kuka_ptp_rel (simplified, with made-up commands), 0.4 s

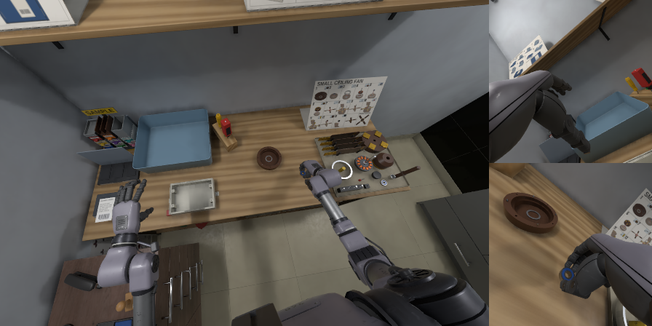R joints -9 23 87 18 -41 12, 423 -433 51, 1 3 -100, 99 -16 0, 24, tips 15 25 124, 22 64 126, 5 64 125, -12 41 57, -27 38 53. L joints -25 17 131 12 -23 4, 448 280 328, 70 -12 -71, -70 12 -71, 96, tips 15 12 123, 26 -105 124, 5 -106 125, -16 -106 122, -40 -102 103. Torso joints 625. Base. Head -18 66. Camera 216 -18 915, 39 -13 -91, -31 -95 0

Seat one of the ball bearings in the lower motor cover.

R: PTP_REL {A1 3.68, A2 -3.47, A3 8.39, A4 -8.34, A5 -12.05, A6 10.20}
R: GRIP(9.0)
R: SET_ring({ring_x -0.2, ring_y 1.7, ring_z -1.0})
R: SET_little({little_x -0.3, little_y 1.2, little_z -1.9})
L: PTP_REL {A1 0.01, A2 0.16, A3 -0.02, A4 -0.11, A5 0.03, A6 0.23}
